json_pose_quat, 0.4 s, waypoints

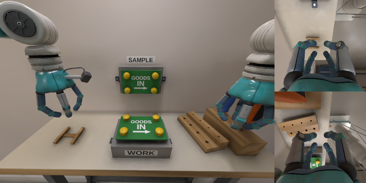R 372 -283 158, -1 0 -100, -70 72 0, 30, tips 0 -22 123, 22 0 124, 0 22 123, -21 0 123. L 402 219 174, 0 -1 -100, -72 -70 0, 31, tips 0 22 123, 22 0 123, 0 -22 123, -22 0 123. Base. Head 0 25. Camera 168 0 347, 91 0 -42, 0 -100 0
{"right": {"position": [0.372, -0.283, 0.158], "rotation": [0.005, 0.375, -0.927, 0.000], "gripper": 0.030, "thumb": [0.000, -0.022, 0.123], "index": [0.022, 0.000, 0.124], "middle": [0.000, 0.022, 0.123], "ring": [-0.021, 0.000, 0.123]}, "left": {"position": [0.402, 0.219, 0.174], "rotation": [0.003, 0.922, -0.388, 0.003], "gripper": 0.031, "thumb": [0.000, 0.022, 0.123], "index": [0.022, 0.000, 0.123], "middle": [0.000, -0.022, 0.123], "ring": [-0.022, 0.000, 0.123]}, "base": [0.000, 0.000, 0.000], "head": [0.000, 0.436]}

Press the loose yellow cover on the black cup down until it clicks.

{"right": {"gripper": 0.031, "index": [0.022, 0.000, 0.123], "ring": [-0.022, 0.000, 0.123]}, "left": {"position": [0.405, 0.255, 0.153], "rotation": [0.002, 0.921, -0.388, 0.002], "thumb": [0.000, 0.022, 0.124], "index": [0.022, 0.000, 0.124]}, "head": [-0.001, 0.436]}
